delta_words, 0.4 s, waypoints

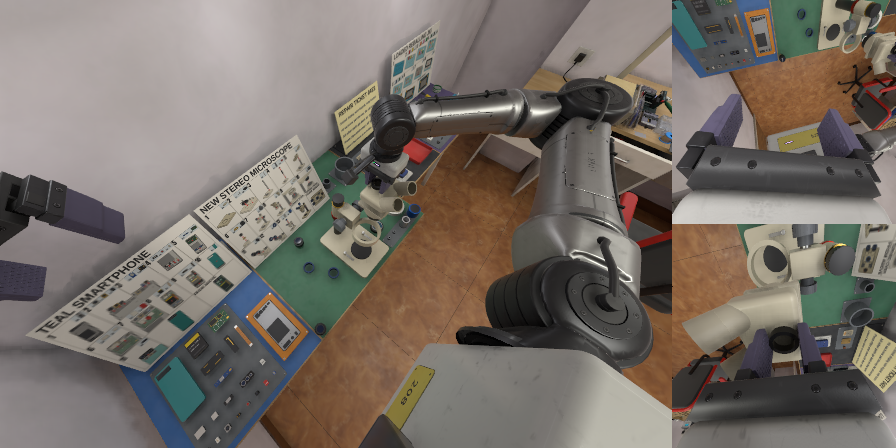R 108 460 357, 2 100 -1, -75 2 66, 34. L -277 219 78, 27 96 5, 82 -26 51, 94. Base. Camera 832, 0 89 46, 100 0 0

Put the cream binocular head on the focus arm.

R left 22 down 28 near 40 tipaway 0 close 14 L right 0 B500500500
